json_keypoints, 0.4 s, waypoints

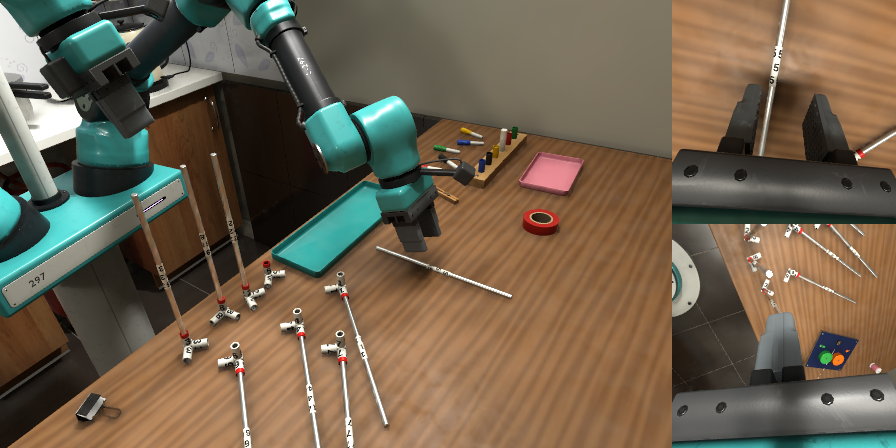R 544 -128 339, 33 14 -93, 93 -19 30, 0. L 807 138 69, 36 -5 -93, -11 -99 1, 40. Camera 1027 -472 533, -44 70 -55, 87 49 -8
{"right": {"points": [503.7, -144.9, 450.9, 534.3, -126.4, 336.0, 552.9, -130.3, 342.0]}, "left": {"points": [763.3, 144.5, 181.2, 803.4, 108.4, 69.9, 810.0, 167.9, 69.1]}}

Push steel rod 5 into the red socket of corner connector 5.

{"right": {"points": [503.8, -145.0, 450.9, 534.4, -126.6, 335.9, 553.1, -130.4, 341.9]}, "left": {"points": [766.5, 151.7, 170.9, 812.8, 115.7, 62.0, 820.7, 175.1, 62.2]}}
